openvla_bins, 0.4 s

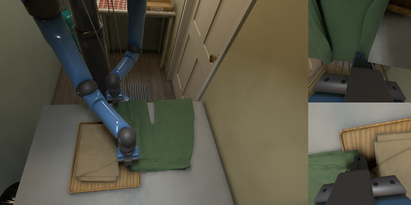R -125 304 836, -7 75 66, -99 5 -16, 5. L -239 12 1084, -10 56 82, -99 5 -16, 2. Base. Camera 937, 10 -56 -82

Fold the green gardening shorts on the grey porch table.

129 127 127 128 128 128 4 130 116 109 119 123 131 0 128 128 128
